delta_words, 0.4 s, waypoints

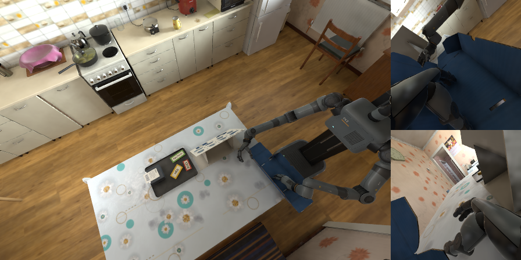R 325 1346 391, 28 22 -93, -96 1 -29, 63, tips 17 7 124, 27 86 125, 6 86 125, -16 86 121. L 579 1385 208, -7 100 -4, 53 0 -85, 96, tips 17 13 122, 29 -106 123, 6 -107 125, -18 -107 121. Base. Camera 1403, -6 89 44, 100 7 0

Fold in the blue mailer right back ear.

R right 27 down 8 near 29 ccw 4 open 1t500500500i500500499m500500500r500500500 L right 4 down 13 near 2 tipnear 2 tipright 2t500500500i500499500m500507502r500500500
